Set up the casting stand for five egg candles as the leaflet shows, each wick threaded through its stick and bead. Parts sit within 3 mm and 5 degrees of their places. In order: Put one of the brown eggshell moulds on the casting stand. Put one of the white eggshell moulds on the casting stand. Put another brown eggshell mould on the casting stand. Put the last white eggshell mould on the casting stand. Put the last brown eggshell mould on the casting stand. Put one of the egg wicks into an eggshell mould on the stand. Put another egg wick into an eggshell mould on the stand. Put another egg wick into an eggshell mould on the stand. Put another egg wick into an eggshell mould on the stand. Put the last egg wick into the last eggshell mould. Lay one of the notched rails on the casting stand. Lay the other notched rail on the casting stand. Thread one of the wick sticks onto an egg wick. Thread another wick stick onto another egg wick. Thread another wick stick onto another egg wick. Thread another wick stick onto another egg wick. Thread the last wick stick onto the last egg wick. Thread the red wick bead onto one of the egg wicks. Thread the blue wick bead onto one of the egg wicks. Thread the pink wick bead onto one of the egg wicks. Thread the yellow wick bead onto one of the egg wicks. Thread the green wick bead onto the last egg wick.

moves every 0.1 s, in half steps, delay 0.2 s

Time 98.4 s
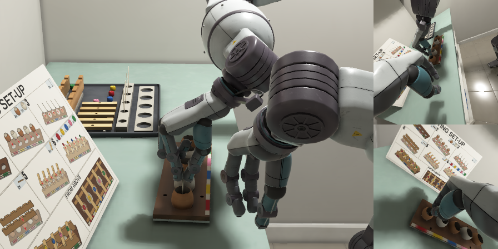C522 R499615473493600500400493505000t521544653i525563655m509554591e527548587 L527601418500600500541500409020t521462653i530422655m506422654e644562388

hold
R500502500
hold
Rt500501500i500501500
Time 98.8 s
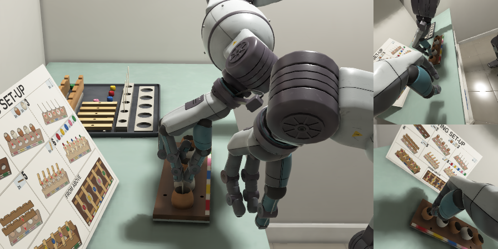C522 R499616473493600500400493505000t521544653i525563655m509554591e527548587 L527601418500600500541500409020t521462653i530422655m506422654e644562388

Rt500499500
R500502500500498498500
Rt500499500i499503501
R498500500500500500500
Rt501498500i499507502
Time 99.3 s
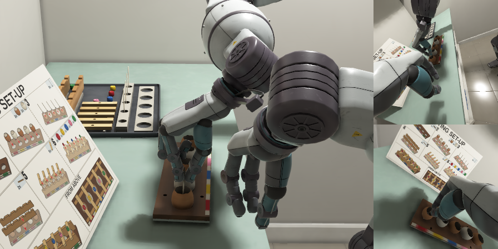C522 R499616473494600500400494505000t520541654i526561654m509554591e527548587 L527601418500600500541500409020t521462653i530422655m506422654e644562388

R500500500t501495499i499510501m500500501
R500498500t501494499i498515501
R500492500t500497500i499509500m500500502
R500482500t500500501
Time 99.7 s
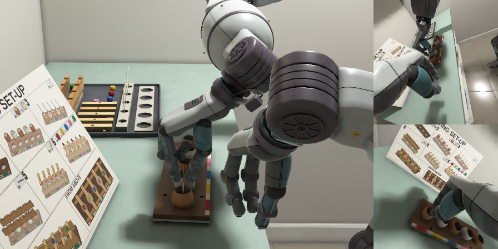C522 R499616473494600500400494505005t521538653i524572657m509554591e527548587 L527601418500600500541500409020t521462653i530422655m506422654e644562388

R500466500500502500500t500502500i500500498
R500450502t500503500i500499499m500501500e492472502
R500434506t500503500e488462508
R496428512t500503500e488462514
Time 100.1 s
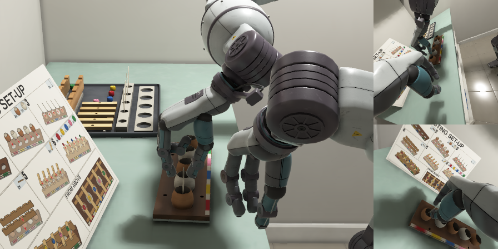C522 R499610473494600500400494506006t521538654i524575655m509554593e526545587 L527601418500600500541500409020t521462653i530422655m506422654e644562388

R491436528e489468528
R485444544500498500500e491470546
R478462563e494476564
R474484579e500486578
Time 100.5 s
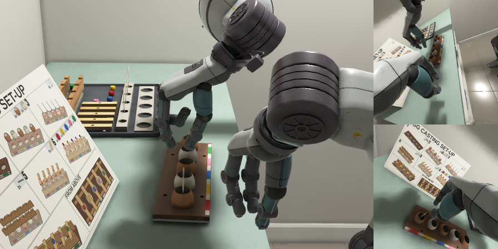C522 R497596477494600500400494505004t521541654i524575655m509555592e524537594 L527601418500600501541501409020t521462653i530422655m506422654e644562388

R469500593e505492592
R465508601500498500500e511494600
R465514605e515496602
R465516605e521496603
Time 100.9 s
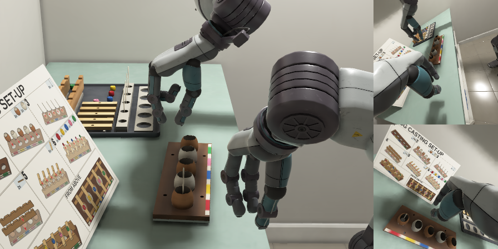C522 R491593495493600500400493504004t521541653i524575655m509555592e525535613 L527601418500600501541501409020t521462653i530422655m506422654e644562388

R465516605500498500500e527494599
R465514605e531490597
R465516605e533492595
R467518605500498498500e537492591
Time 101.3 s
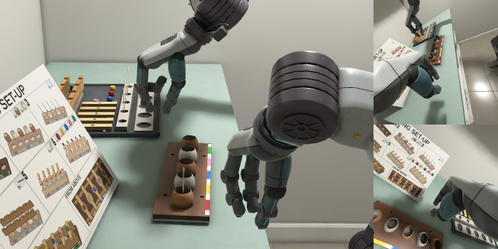C522 R483596518493600499400493503004t521541653i524575655m509555592e530534636 L527601418500600501541501409020t521462653i530422655m506422654e644562388

R465516605e539490587
R463512605500498500500e543486583
R465518607e544488579
R465514605e546486573
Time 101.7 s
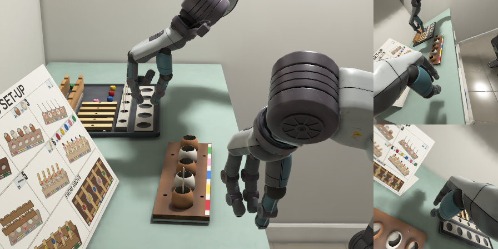C522 R476599541494600500400494502004t521541653i524575655m509555592e539532655 L527601418500600500541501409020t521462653i530422655m506422654e644562388

R465516605e546488569
R463512605500498502500e548486565
R467518607e548488559
R467514603e546486555
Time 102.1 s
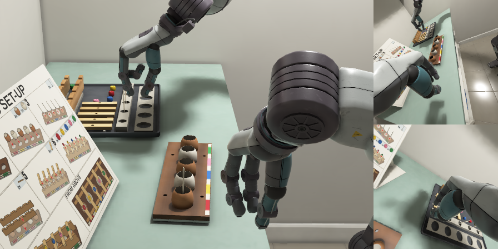C522 R468602565494600500400494501004t521541653i524575655m509555592e549529670 L527601418500600500541500409020t521462653i530422655m506422654e644562388

R469514597500498500500e541486547
R471516589e535490539
R474508571
R480506555
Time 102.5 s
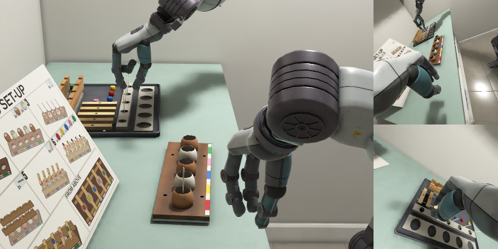C522 R461606587494600500400494499004t521541653i524575655m509555592e557526680 L527601418500600501541500409020t521462653i530422655m506422654e644562388

R487506538
R491502522
R498500508
R500500502
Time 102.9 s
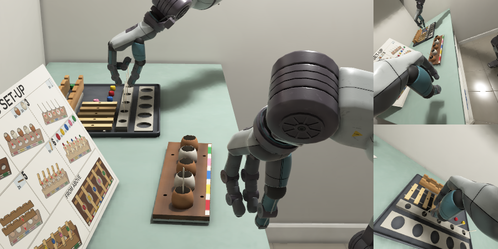C522 R457607598493600500400493499004t521541653i524575655m509555592e561525683 L527601418500600500541500409020t521462653i530422655m506422654e644562388

hold
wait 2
R498506496
R498514490
R496524488
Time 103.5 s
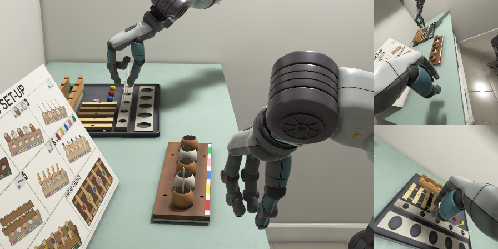C522 R457607598493600500400493499004t521541653i524575655m509555592e561525683 L527601418500600500541500409020t521462653i530422655m506422654e644562388

R496530490
R498530494500500502500
R500526498
R500518500
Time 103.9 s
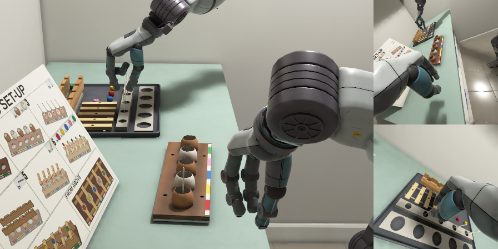C522 R456613596493600500400493499004t521541653i524575655m509555592e559528681 L527601418500600500541500409020t521462653i530422655m506422654e644562388

R500510500t500502500i500498500
R500504500t500505500i501495500
R500504500t500505500
Rt500505500i501495500
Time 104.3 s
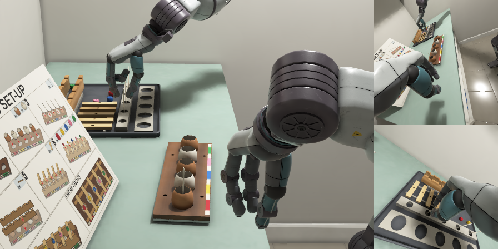C522 R456616596493600500400493499002t522542653i524574655m509555592e559530681 L527601418500600500541500409020t521462653i530422655m506422654e644562388

Rt500505500i500495500
Rt500505500i500495500
Rt500501499i500499499
Ri500499499m500500499
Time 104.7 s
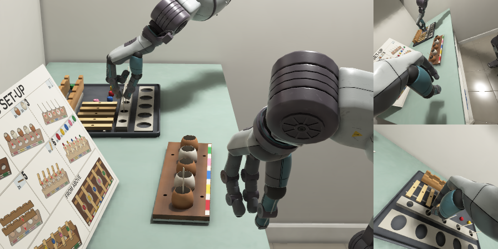C522 R456617596493600500400493499000t522548654i524569655m509555592e559530681 L527601418500600500541500409020t521462653i530422655m506422654e644562388

hold
Rm500500498
Rt500501500
R500498500
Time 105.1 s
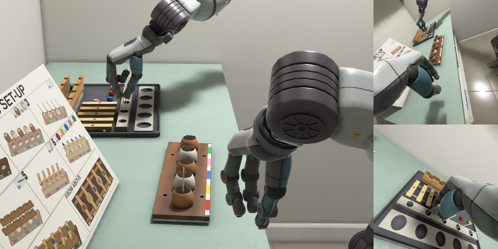C522 R456617596493600500400493499000t521547653i525568655m509555592e559530681 L527601418500600500541500409020t521462653i530422655m506422654e644562388

R500486500e500488502
R500470500e500482504
R500448500e504478508
R502438500e506476510
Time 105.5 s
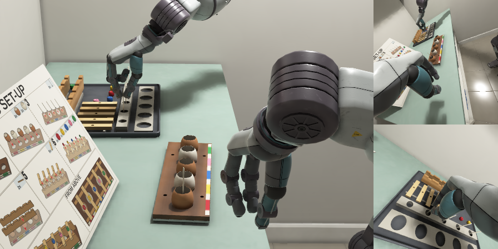C522 R456614596492600500400492499000t521547653i525568655m509555590e559528681 L527601418500600500541500409020t521462653i530422655m506422654e644562388

R500440500
R500460500
R500484500
hold
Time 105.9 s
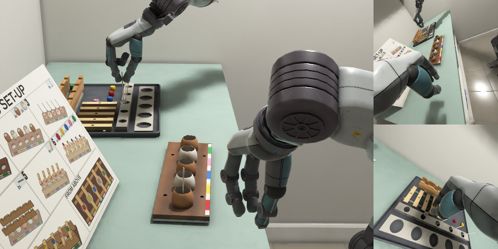C522 R456602596492600500400492499000t521547653i525568655m509555590e560524683 L527601418500600500541500409020t521462653i530422655m506422654e644562388

hold
hold
R502494498
R502488494
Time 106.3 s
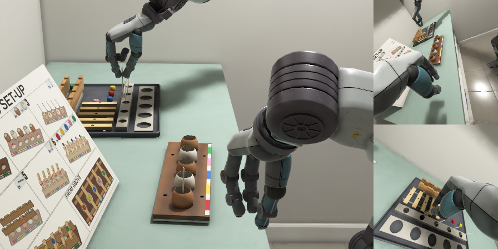C522 R456601596493600500400493499000t521547653i525568655m509555590e560523683 L527601418500600500541500409020t521462653i530422655m506422654e644562388

R507486482
R513486466
R520486449
R526488435
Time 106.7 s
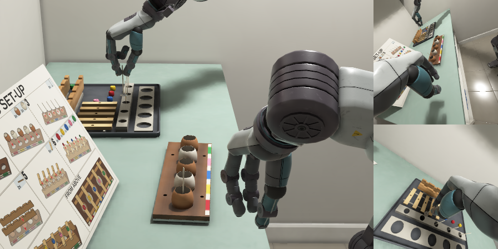C522 R457599593492600500400492499000t521547653i525568655m509555590e559523682 L527601418500600500541500409020t521462653i530422655m506422654e644562388

R532494421500502498500e467506467
R537498409e459508457
R539500401500502500500e457512451
R539502401e456516445
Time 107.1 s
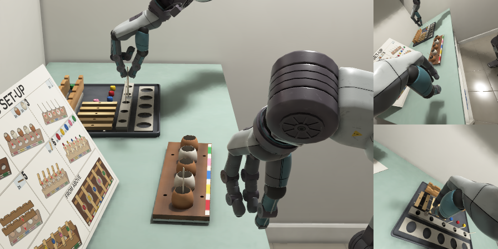C522 R464597578493600499400493500000t521547653i525568655m509555590e552525675 L527601418500600500541500409020t521462653i530422655m506422654e644562388

R541504401e456518439
R541506401500502498500e456520435
R541502399e456518429
R541504401e456520425
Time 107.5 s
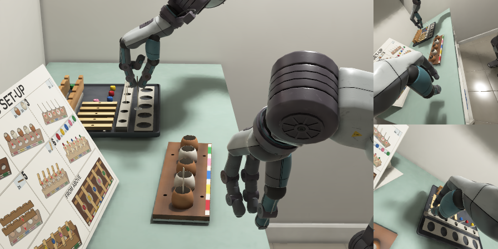C522 R472597556493600499400493501000t521547653i525568655m509555590e543529662 L527601418500600500541500409020t521462653i530422655m506422654e644562388

R539504401502502500500e458520421
R539504401e461520415
R539500399500502500500e463518413
R541504399e467518411
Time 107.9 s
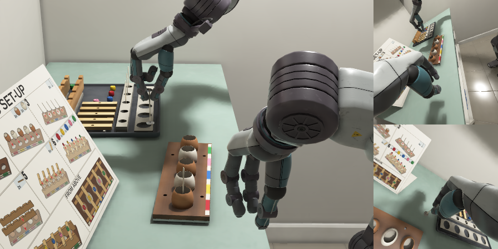C522 R481598535493600500400493503000t521547653i525568655m509555590e534533645 L527601418500600500541500409020t521462653i530422655m506422654e644562388

R541504401e471518407
R539500401e475516405
R539504405500502500500e479516405
R537504409e485516409
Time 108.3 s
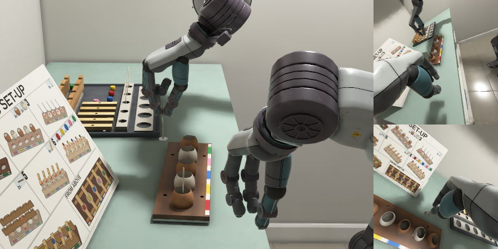C522 R490598513493600500400494503000t521547653i525568655m509555590e527537625 L527601418500600500541500409020t521462653i530422655m506422654e644562388

R530502423e490512422
R524506439e494510438
R519508457
R513508472
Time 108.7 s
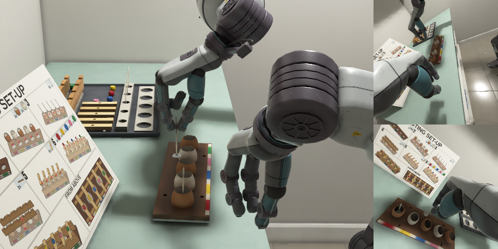C522 R497599494494600500400494505000t521547653i525568655m509555590e525540608 L527601418500600500541500409020t521462653i530422655m506422654e644562388

R506508486
R502510496
R500508500
R500506500
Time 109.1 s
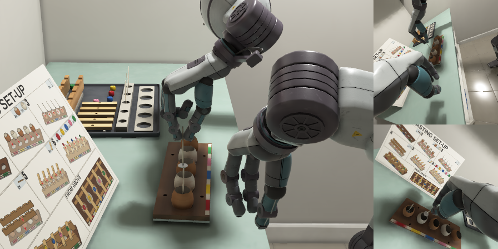C522 R500602489493600500400493504000t521547653i525568655m509555590e525542604 L527601418500600500541500409020t521462653i530422655m506422654e644562388

R500504500
R500504500500502498500
hold
R500500500500500500500
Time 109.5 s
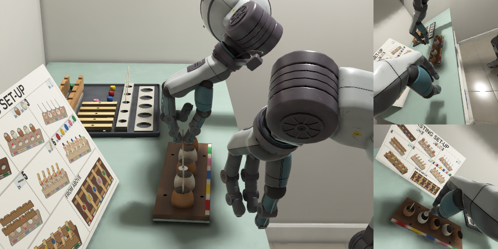C522 R500603489494600500400494505000t521547653i525568655m509555590e525542603 L527601418500600500541500409020t521462653i530422655m506422654e644562388

hold
hold
hold
R502502500500500502500
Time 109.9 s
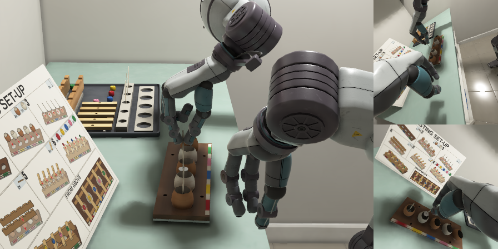C522 R500603489494600500400494505000t521547653i525568655m509555590e525542603 L527601418500600500541500409020t521462653i530422655m506422654e644562388

R504508500
R506516500500500502500
R504524500502500502500
R502528500e502508496
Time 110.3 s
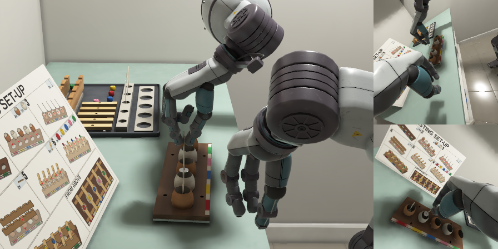C522 R500604489493600500400493505000t521547653i525568655m509555590e526543603 L527601418500600500541500409020t521462653i530422655m506422654e644562388

R500532500e502508498
R500530500
R500530502
R500526502
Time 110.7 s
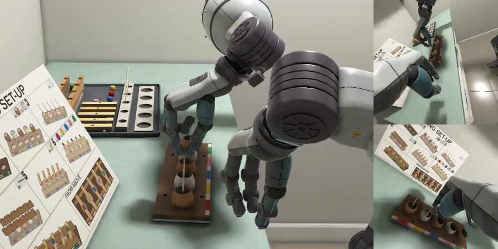C522 R501611489492600501400492505000t521547653i525568655m509555590e526546602 L527601418500600500541500409020t521462653i530422655m506422654e644562388

R500520500
R500512500
R500506500
R500504500
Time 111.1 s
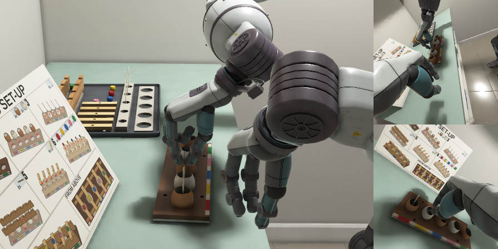C522 R501615489492600501400492505000t521547653i525568655m509555590e527548602 L527601418500600500541500409020t521462653i530422655m506422654e644562388

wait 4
Rt501500500i500499500
Rt500499500i500501500
hold
Rt500498500i500502500
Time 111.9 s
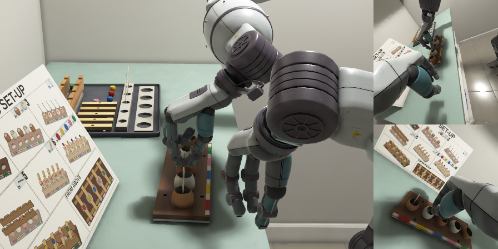C522 R501616489492600501400492505000t522547653i525568655m509555590e527549602 L527601418500600500541500409020t521462653i530422655m506422654e644562388

Rt500498500i500502500
Rt500495500i499505500m500500501
R500498500i499505500m500500502
R500492500
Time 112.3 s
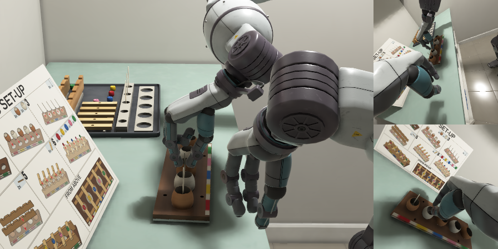C522 R501616489492600501400492505000t521544653i524571655m509555591e527549602 L527601418500600500541500409020t521462653i530422655m506422654e644562388

R500482500t500498500
R500468500e494480502
R500456504e492472506
R496446512e492470516
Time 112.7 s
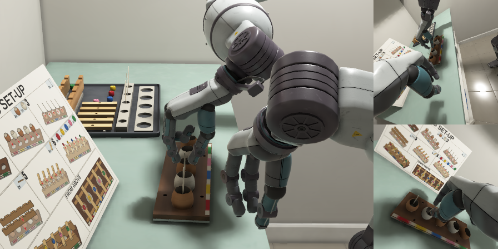C522 R501612489492600501400492505003t521541653i524575655m509555592e526547603 L527601418500600500541500409020t521462653i530422655m506422654e644562388

R493444524500500500500e493472526
R487448540e495470542
R480458553e498472558
R476476571e506480574
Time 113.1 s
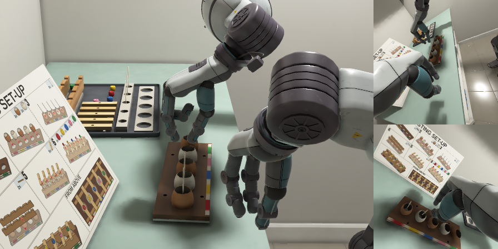C522 R498599496492600500400492505004t521541653i524575655m509555592e525540609 L527601418500600501541501409020t521462653i530422655m506422654e644562388

R469490585500498498500e513484588
R465498595e519484597
R465504599500498500500e525486597
R465506599e529486597
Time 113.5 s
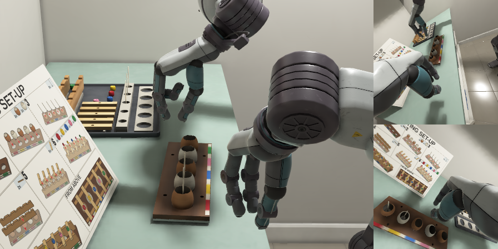C522 R493597512492600500400492504004t521541653i524575655m509555592e528536627 L527601418500600501541501409020t521462653i530422655m506422654e644562388

R465504599e533484593
R467506599e537484591
R467506599500498500500e541484587
R465506599e543484583
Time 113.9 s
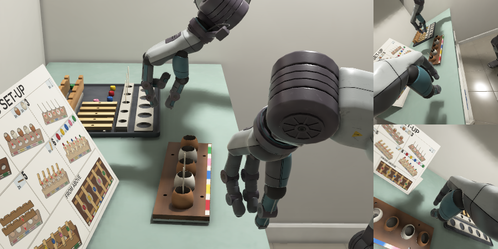C522 R485598534492600500400492503004t521541653i524575655m509555592e535533647 L527601418500600501541501409020t521462653i530422655m506422654e644562388

R465504599e546484579
R465504601e548482575
R465504601500498498500e548482571
R465506599e548482565
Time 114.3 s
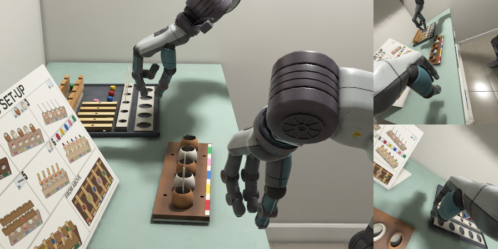C522 R478599556492600500400492502004t521541653i524575655m509555592e545529664 L527601418500600501541501409020t521462653i530422655m506422654e644562388

R465506599e548484561
R465502599e550482558
R467506599498498500500e548484551
R465504599e547482547
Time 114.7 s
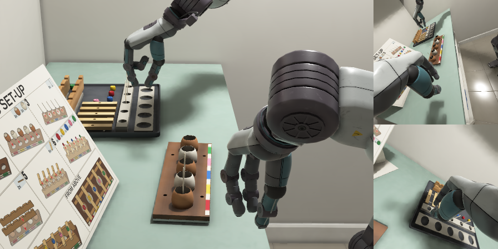C522 R470601577493600500400493501004t521541653i524575655m509555592e555525678 L527601418500600501541500409020t521462653i530422655m506422654e644562388

R467508599e543486541
R467506597e541488537
R467508595500498500500e537488531
R471514583e529492525
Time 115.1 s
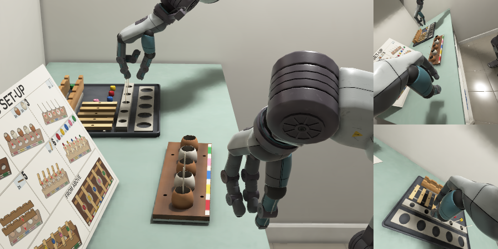C522 R463602599493600499400493500004t521541653i524575655m509555592e564522687 L527601418500600500541500409020t521462653i530422655m506422654e644562388

R476518567e522496517
R482522551e514500510
R487512536
R495516520
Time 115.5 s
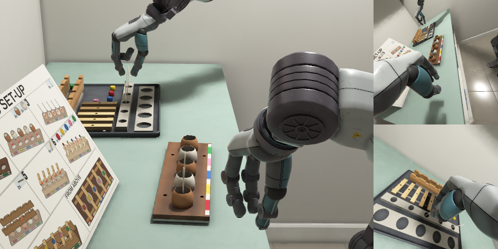C522 R457605615493600499400493499004t521541653i524575655m509555592e569521691 L527600418500600500541500409020t521462653i530422655m506422654e644562388

R498512508
hold
R500502500
hold
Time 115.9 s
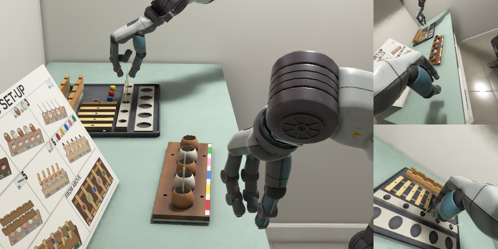C522 R456608617493600499400493499004t521541653i524575655m509555592e570521691 L527601418500600500541500409020t521462653i530422655m506422654e644562388

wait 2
R498506494
R496512490
R496522488
R496528490
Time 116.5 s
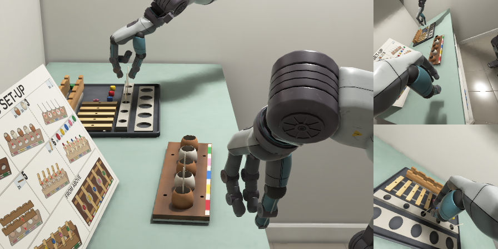C522 R456609616493600499400493499004t521541653i524575655m509555592e569522690 L527601418500600500541500409020t521462653i530422655m506422654e644562388

R496532494
R498528498
R500518500
R500510500t500502500i500498500
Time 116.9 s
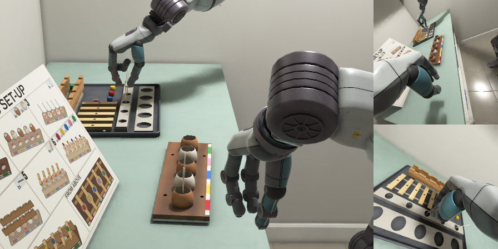C522 R455616614493600499400493500004t521541653i524575655m509555592e567525688 L527601418500600500541500409020t521462653i530422655m506422654e644562388

Rt500505500i501495500
R502504500t500505500
R500502500t500505500i501495500
Rt500505500i500495500
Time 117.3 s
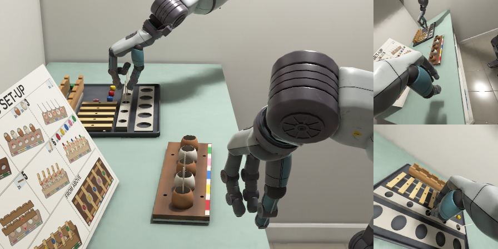C522 R455617614493600499400493499000t521544653i524571655m509555592e567525688 L527601418500600500541500409020t521462653i530422655m506422654e644562388

Rt500504500i500495500
Ri500497500
Rt500501499i500498499
Ri500499499m500500499
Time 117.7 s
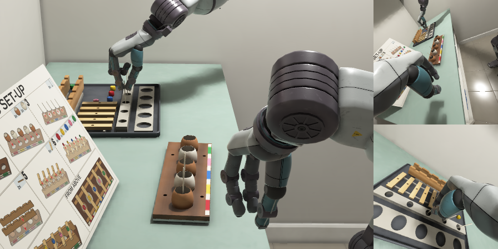C522 R455617614493600499400493499000t521548654i524568656m509555592e567525688 L527601418500600500541500409020t521462653i530422655m506422654e644562388

hold
Rt500501500
R500498500
R502486500m500500499
